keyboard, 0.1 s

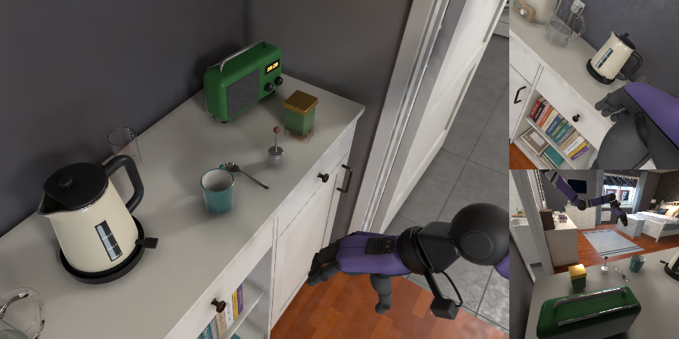R 144 614 312, -13 99 -5, -92 -10 39, 93, tips 15 -10 122, 21 103 119, 4 105 123, -13 105 119, -28 101 98. Base. Camera 800, 0 73 69, 100 0 0

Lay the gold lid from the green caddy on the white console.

B 15 0 0.0
